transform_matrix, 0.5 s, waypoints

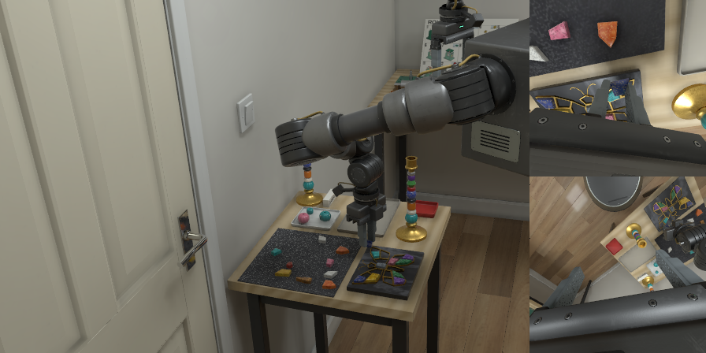R 315 -32 484, 0 0 -100, 0 100 0, 110. L 391 217 52, 0 0 -100, 6 -100 0, 24. Camera -698 1339 989, 73 -54 -42, -62 -78 -9
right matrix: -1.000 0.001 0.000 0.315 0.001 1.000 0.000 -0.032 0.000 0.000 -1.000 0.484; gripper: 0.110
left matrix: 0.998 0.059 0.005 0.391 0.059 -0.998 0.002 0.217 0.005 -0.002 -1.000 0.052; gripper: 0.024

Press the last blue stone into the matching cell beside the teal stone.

right matrix: -1.000 0.002 0.000 0.315 0.002 1.000 0.000 -0.032 0.000 0.000 -1.000 0.484
left matrix: 0.983 0.183 -0.001 0.378 0.183 -0.983 0.001 0.202 -0.001 -0.001 -1.000 0.045; gripper: 0.018
